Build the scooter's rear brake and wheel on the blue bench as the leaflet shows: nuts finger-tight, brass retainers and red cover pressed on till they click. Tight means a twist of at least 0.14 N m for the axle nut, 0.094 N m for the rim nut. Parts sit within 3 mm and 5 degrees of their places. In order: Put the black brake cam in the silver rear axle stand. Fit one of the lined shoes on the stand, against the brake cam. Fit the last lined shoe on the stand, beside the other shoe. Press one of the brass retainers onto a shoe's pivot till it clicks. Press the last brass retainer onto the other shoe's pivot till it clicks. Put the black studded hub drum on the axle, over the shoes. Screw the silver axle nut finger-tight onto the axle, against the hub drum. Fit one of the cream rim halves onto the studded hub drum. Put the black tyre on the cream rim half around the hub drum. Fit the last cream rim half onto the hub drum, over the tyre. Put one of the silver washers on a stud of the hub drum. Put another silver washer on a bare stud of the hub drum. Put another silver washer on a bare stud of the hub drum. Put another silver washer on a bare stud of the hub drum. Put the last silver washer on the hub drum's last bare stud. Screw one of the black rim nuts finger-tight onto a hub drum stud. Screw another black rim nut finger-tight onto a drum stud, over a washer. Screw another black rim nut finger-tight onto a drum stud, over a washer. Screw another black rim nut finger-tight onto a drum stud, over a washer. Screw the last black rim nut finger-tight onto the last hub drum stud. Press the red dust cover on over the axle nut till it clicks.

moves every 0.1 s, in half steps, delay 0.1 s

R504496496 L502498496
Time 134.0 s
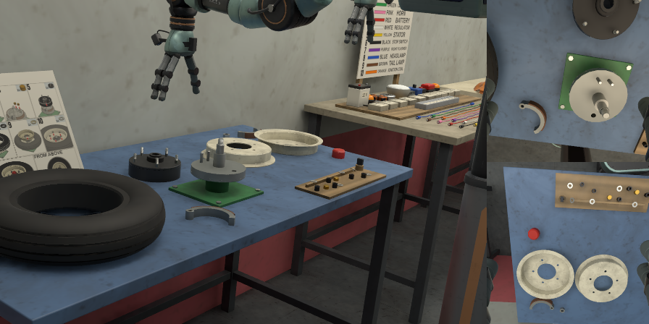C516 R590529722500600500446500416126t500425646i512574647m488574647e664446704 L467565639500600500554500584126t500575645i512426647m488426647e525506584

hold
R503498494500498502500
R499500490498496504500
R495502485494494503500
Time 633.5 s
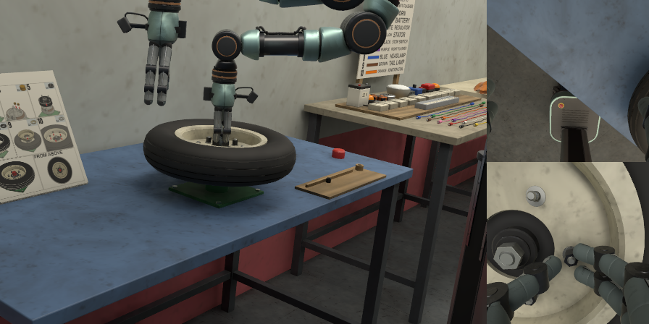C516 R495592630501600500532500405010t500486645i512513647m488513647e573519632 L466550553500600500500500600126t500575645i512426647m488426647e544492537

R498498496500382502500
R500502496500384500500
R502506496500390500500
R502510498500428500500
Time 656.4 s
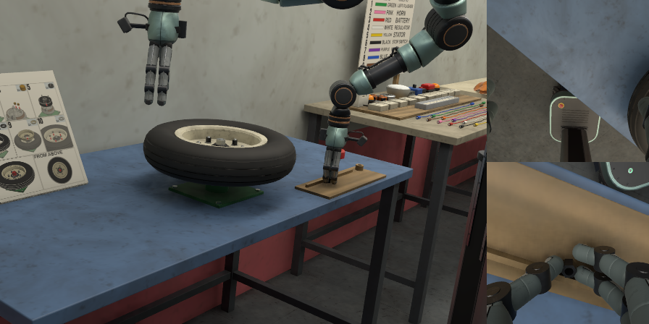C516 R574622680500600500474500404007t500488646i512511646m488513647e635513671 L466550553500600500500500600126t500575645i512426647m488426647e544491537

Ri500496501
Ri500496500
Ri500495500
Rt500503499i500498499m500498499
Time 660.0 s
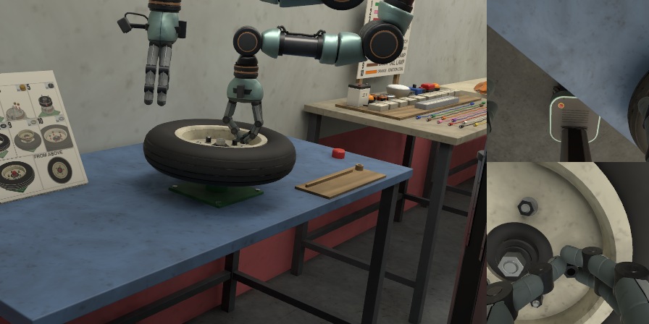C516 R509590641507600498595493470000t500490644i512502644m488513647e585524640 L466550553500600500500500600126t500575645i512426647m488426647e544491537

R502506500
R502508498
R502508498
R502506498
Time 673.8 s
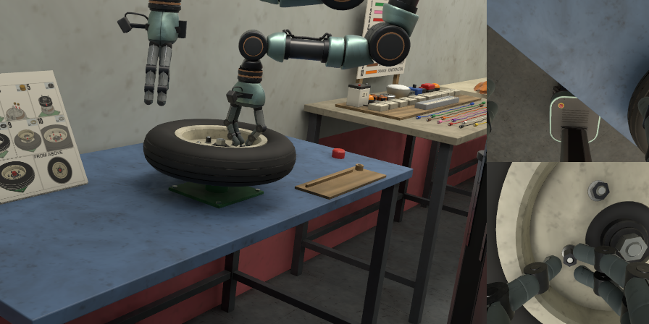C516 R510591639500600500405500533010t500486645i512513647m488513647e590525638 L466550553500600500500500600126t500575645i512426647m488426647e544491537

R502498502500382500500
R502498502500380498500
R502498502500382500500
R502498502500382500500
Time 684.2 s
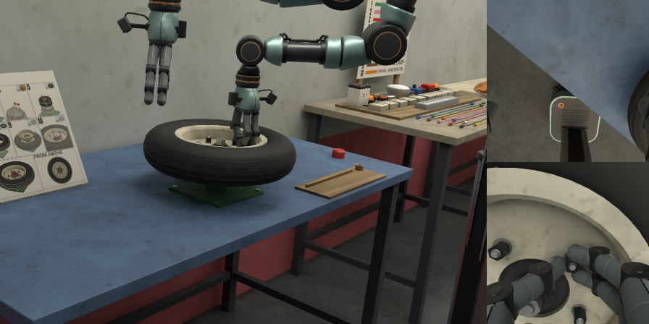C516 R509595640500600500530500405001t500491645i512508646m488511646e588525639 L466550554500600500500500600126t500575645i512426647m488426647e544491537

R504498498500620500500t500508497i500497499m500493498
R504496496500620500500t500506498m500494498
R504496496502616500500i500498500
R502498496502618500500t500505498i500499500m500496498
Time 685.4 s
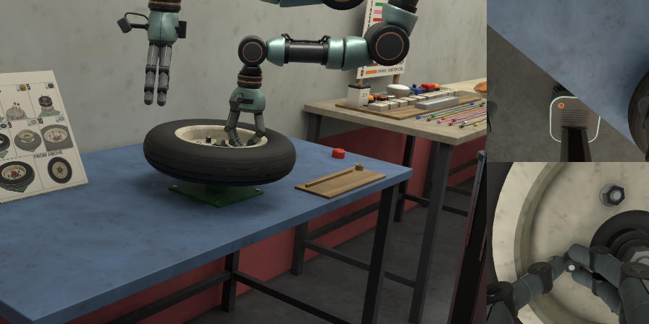C516 R510595638500600500419500559003t500489645i512509646m488511646e589525638 L466550553500600500500500600126t500575645i512426647m488426647e544491537

R498498500500620502500t500506498i500498500m500496499
R498498500500618500500t500508497i500496499m500494498
R500498500500616500500t500509497
R500498502500618500500t500508497
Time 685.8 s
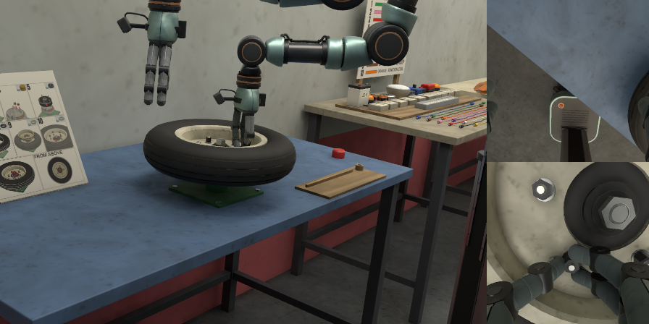C516 R509595638500600500490500599002t500490645i512508646m488510646e588525638 L466550553500600500500500600126t500575645i512426647m488426647e544491537

R500498502502618500500t500506497i500498499m500496498
R500498502502618500500t500505498i500499500m500497499
R500498502500620500500t500503498i500500501m500498499
R502498504500618500500t500503499m500498499
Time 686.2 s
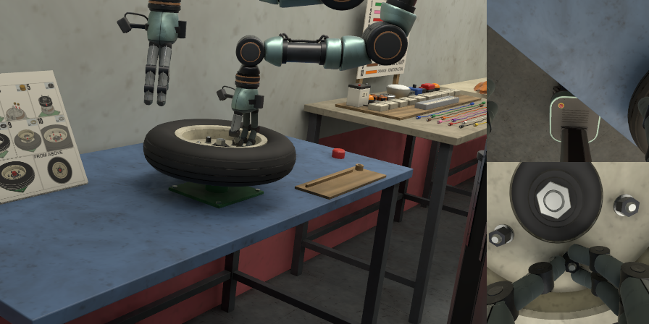C516 R509595638500600500567500574002t500490645i512509646m488510646e588525638 L466550553500600500500500600126t500575645i512426647m488426647e544491537

R502498504500612500500t500502500i500499500m500499500
R502498502500570500500t500501500i500500499
R502498500500530500500t500500499m500501500
R504498498500506500500t500498500i500503500m500502500
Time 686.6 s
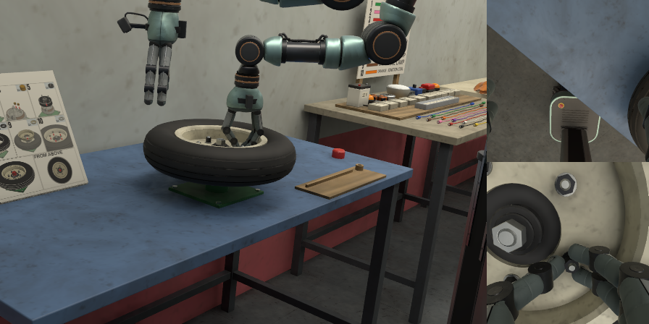C516 R508595639500600500598500520004t500489646i512509646m488511647e587524638 L466550553500600500500500600126t500575645i512426647m488426647e544491537

Ri500503500
R502498498t500498500i500503500
Ri500502500
hold
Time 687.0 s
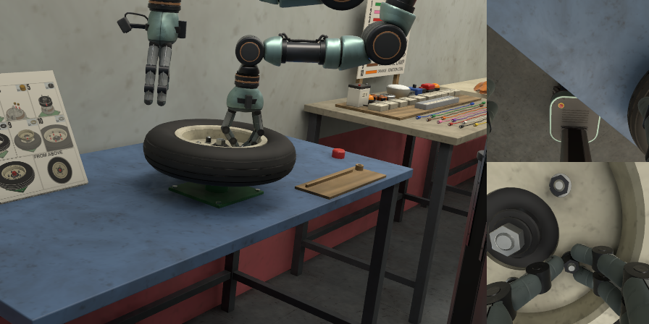C516 R508595639500600500598500519008t500487645i512512646m488512647e587524638 L466550553500600500500500600126t500575645i512426647m488426647e544491537

R504494498500486500500i500501500
R504488496500444500500
R504484496500404500500
R504486496500386502500t500499500
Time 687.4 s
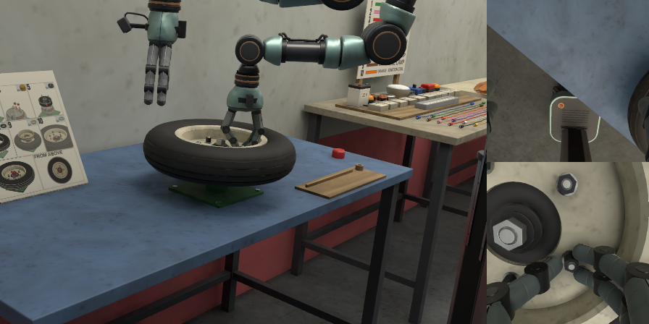C516 R509594639501600500590500543009t500486645i512513646m488513647e588525638 L466550553500600500500500600126t500575645i512426647m488426647e544491537

R504488498500382502500
R504492498500382500500
R502496498500382500500
R504498498500384500500
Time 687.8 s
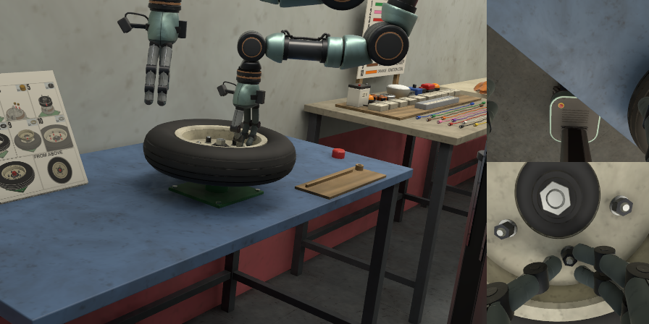C516 R509592639500600500528500596010t500486645i512513646m488513647e589525638 L466550553500600500500500600126t500575645i512426647m488426647e544491537

R504498498500384500500
R506498499500382500500
R506498501500382500500
R506498503500380500500
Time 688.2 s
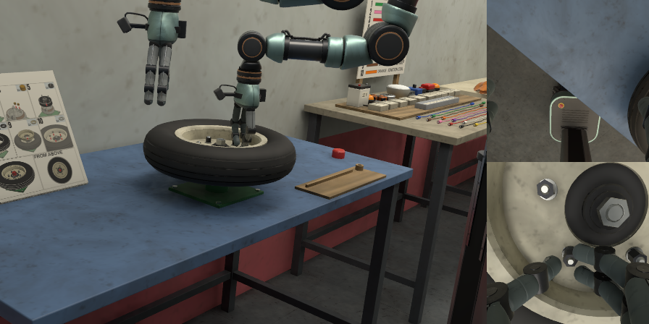C516 R510592638500600500448500586010t500485645i512513646m488513647e589525638 L466550553500600500500500600126t500575645i512426647m488426647e544491537

R504498502500382500500
R504498502500384500500
R502498502500384500500
R502498502500382500500
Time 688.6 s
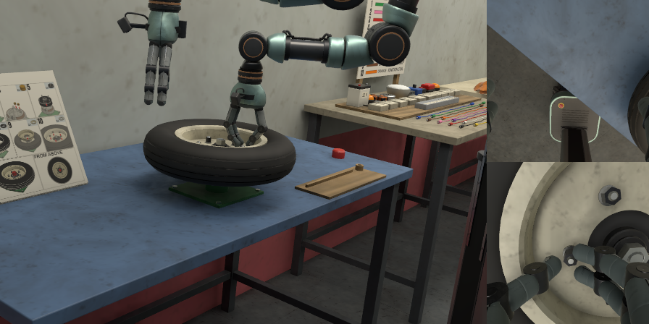C516 R510592639500600500402500519010t500485645i512513646m488513647e590525638 L466550553500600500500500600126t500575645i512426647m488426647e544491537

R502498502500380500500
R502498502500382500500
R500498502500382500500
R500498502500380500500
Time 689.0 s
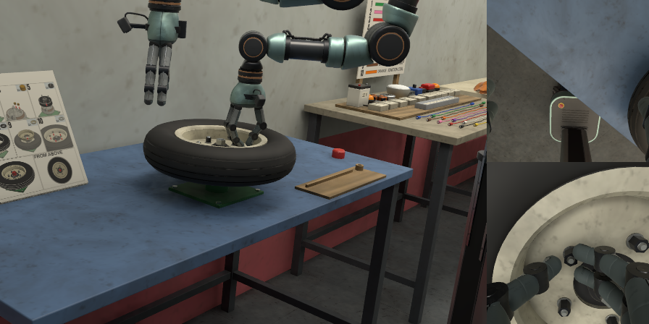C516 R510592640500600500421500439010t500485645i512513646m488513647e590525639 L466550553500600500500500600126t500575645i512426647m488426647e544491537

R500498502500384500500
R498498500500380500500
R498496500500380500500
R498496500500384500500
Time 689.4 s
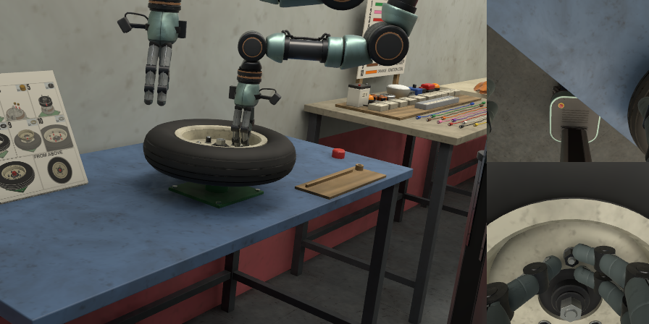C516 R509592640500600500492500400010t500485645i512513646m488513647e589525639 L466550553500600500500500600126t500575645i512426647m488426647e544491537

R498498498500382500500
R500498498500382500500
R500498496500382500500
R500502496500384502500
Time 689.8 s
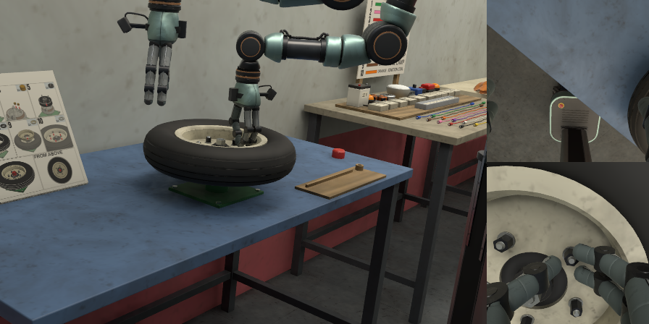C516 R509592640500600500569500428010t500485645i512513646m488513647e588525639 L466550553500600500500500600126t500575645i512426647m488426647e544491537

R500508496500396502500
R502512498500436500500
R502510498t500501500
R502506498t500504499i500498499m500497499
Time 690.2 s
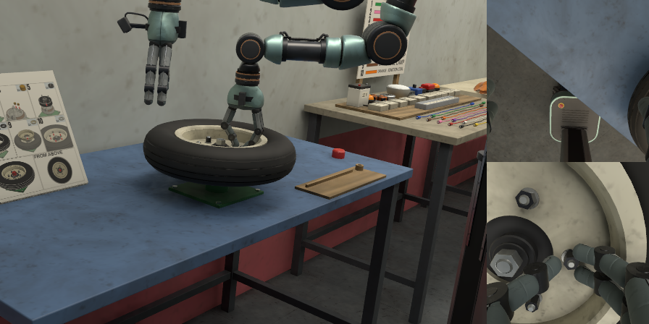C516 R508594639500600500598500478010t500485645i512513646m488513647e588524638 L466550553500600500500500600126t500575645i512426647m488426647e544491537

Rt500508497i500494498m500493498
Rt500512495i500491497m500490496
Ri500491497
Rt500510496m500491497
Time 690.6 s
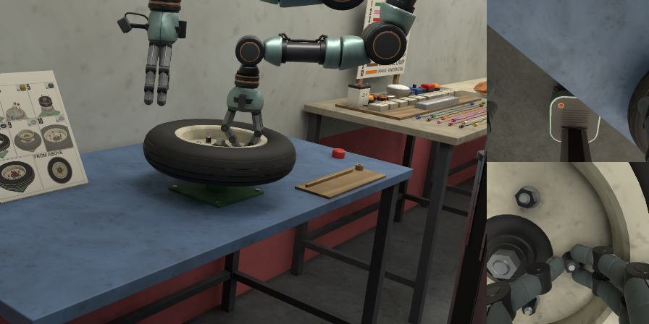C516 R509595639500600500597500478003t500489644i512509645m488510646e588524638 L466550553500600500500500600126t500575645i512426647m488426647e544491537

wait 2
Rt500510496
R502498500500524500500
R502498502500568500500
R504498502502604500500
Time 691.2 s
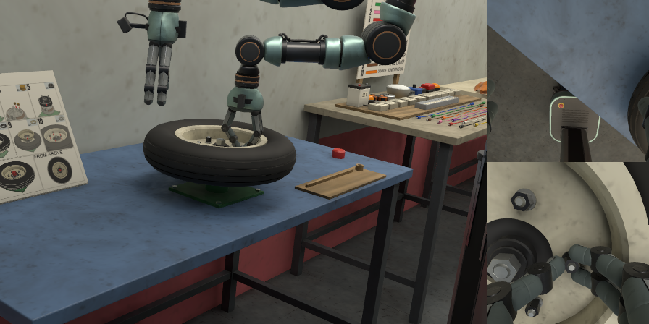C516 R509595640500600500591500458003t500490644i512509645m488510646e588524639 L466550553500600500500500600126t500575645i512426647m488426647e544491537

R504498502502616500500
R506498501500616500500t500510496i500495499m500490496
R506498501500618502500
R504498498500618500500
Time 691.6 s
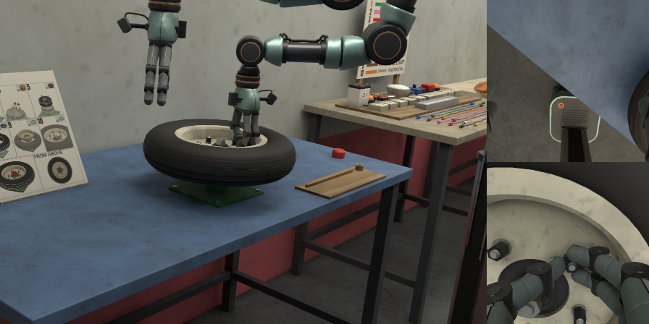C516 R509595640500600500530500405002t500490645i512507645m488510646e588525639 L466550553500600500500500600126t500575645i512426647m488426647e544491537

R504498498500618500500t500508496i500497499m500492497
R504498498500620500500t500507497i500499499m500493497
R504498498500618500500t500506497
R504498496500618500500t500505498i500499500m500495498
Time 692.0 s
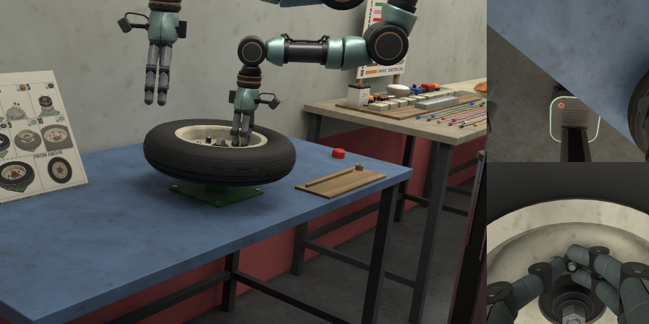C516 R510595640500600500449500414002t500490644i512508645m488510646e589525639 L466550553500600500500500600126t500575645i512426647m488426647e544491537

R502496496500618500500i500498499m500495498
R502496496502620500500t500507497i500497499m500494498
R502498496500618500500
R502498496500618500500
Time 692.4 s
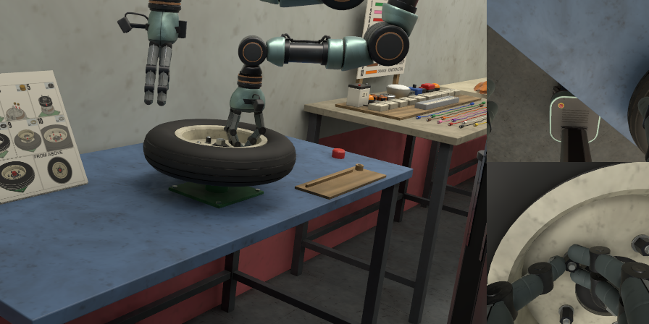C516 R510595639500600500402500481002t500490645i512508646m488509646e589525638 L466550553500600500500500600126t500575645i512426647m488426647e544491537

R500498496500616500500
R500498496502618500500
R500498498500618500500t500506498
R498496498500618502500i500498500
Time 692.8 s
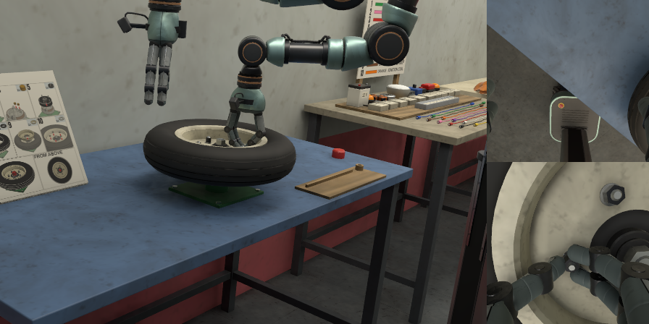C516 R510595639500600500420500560002t500490645i512508645m488509646e589525638 L466550553500600500500500600126t500575645i512426647m488426647e544491537

R498498498500618500500t500505498
R498498498500620500500i500501500m500495498
R500498500500620500500t500504498i500504501m500495498
R502498500502618500500t500503499i500502501m500496499
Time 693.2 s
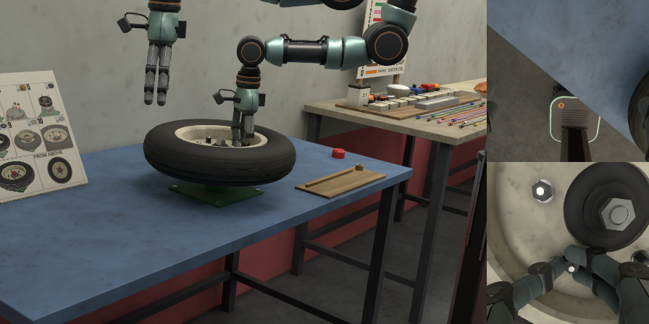C516 R509595638500600500492500600002t500490645i512507645m488511647e588525638 L466550553500600500500500600126t500575645i512426647m488426647e544491537

R502498500502618500500
R500498502500620500500t500504498i500497499
R500498502500618500500t500503498i500499499
R502498502500618500500t500503499i500502500
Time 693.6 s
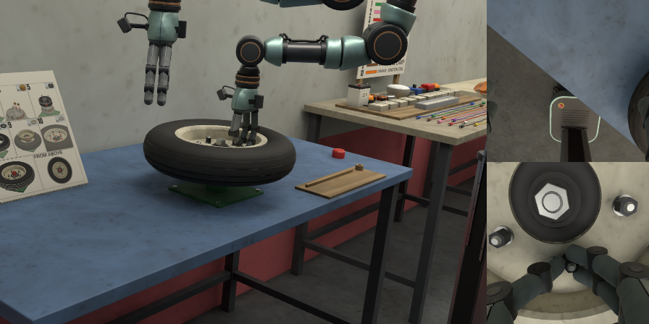C516 R508595639500600500569500572002t500489645i512505645m488512647e588524638 L466550553500600500500500600126t500575645i512426647m488426647e544491537

R502498500500604500500t500502500i500502501m500497499
R504498498500564500500t500500501i500501501m500499500
Rt500499500m500502500
R502498498500504500500t500498500i500502500m500503500
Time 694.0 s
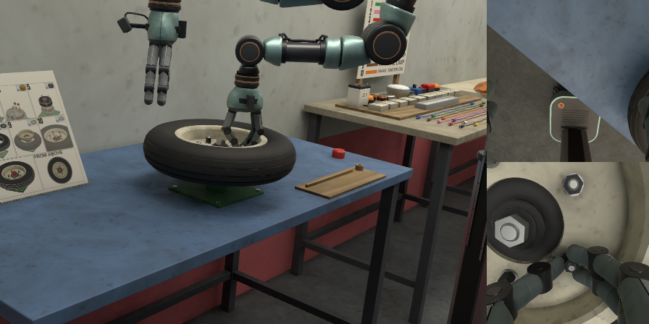C516 R509595639500600500595500532004t500488646i512507646m488512647e588524638 L466550553500600500500500600126t500575645i512426647m488426647e544491537

Rt500498499m500503500
Ri500504500
Rt500499500i500504500m500501500
hold
Ri500502501
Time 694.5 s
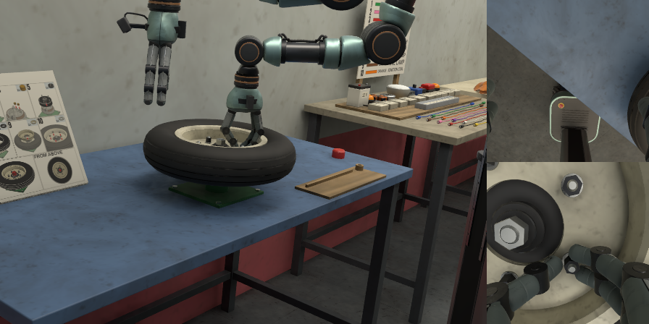C516 R508595639500600500595500532009t500486645i512511646m488513647e587524638 L466550553500600500500500600126t500575645i512426647m488426647e544492537

Ri500502501
R504494498500478500500t500498500i500503501m500502500
R504488496500440500500
R504484496500410502500m500502500
R502484498500400502500
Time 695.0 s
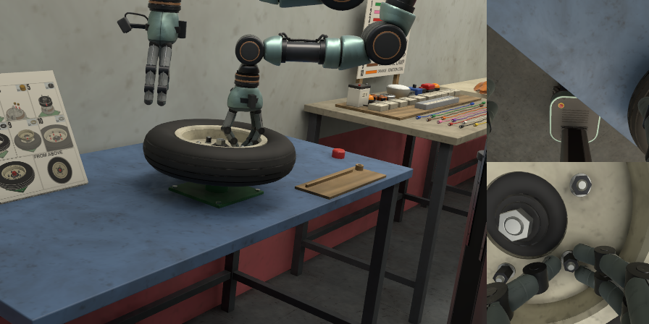C516 R509594639501600500583500556013t500484645i512514647m488515647e588525638 L466550553500600500500500600126t500575645i512426647m488426647e544491537

R504488498500396500500i500501500
R508494499500396500500
R510498501500398500500
R510498505500398500500
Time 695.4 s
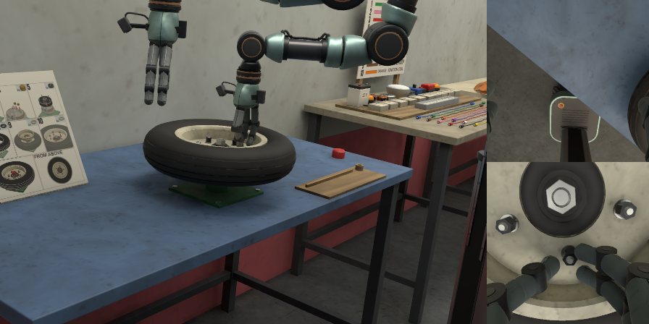C516 R510592638500600500525500597014t500484645i512515647m488515647e589525638 L466550553500600500500500600126t500575645i512426647m488426647e544491537

R510500505500396500500
R506504505500398500500
R502508504500418500500
R500512502500458500500
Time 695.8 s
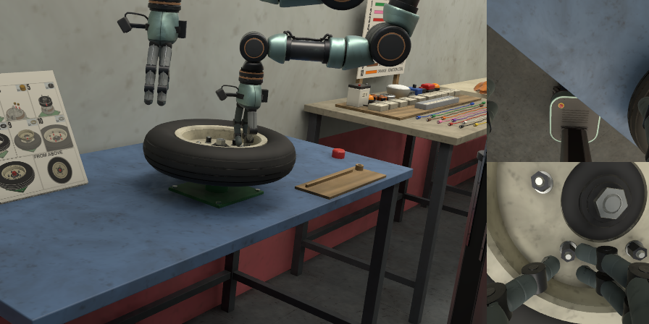C516 R511593640500600500455500589014t500484645i512515647m488515647e590525639 L466550553500600500500500600126t500575645i512426647m488426647e544491537

R502510500
hold
hold
hold
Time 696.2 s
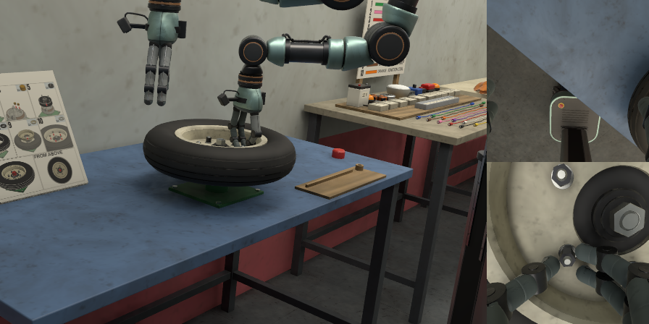C516 R511595640500600500446500584014t500484645i512515647m488515647e590525639 L466550553500600500500500600126t500575645i512426647m488426647e544491537

R502498498500498502500
Rt500504500i500496500m500495500
R502498498500498500500t500505500i500495500m500494500
Ri500495500
Rt500505500i500499499m500494499
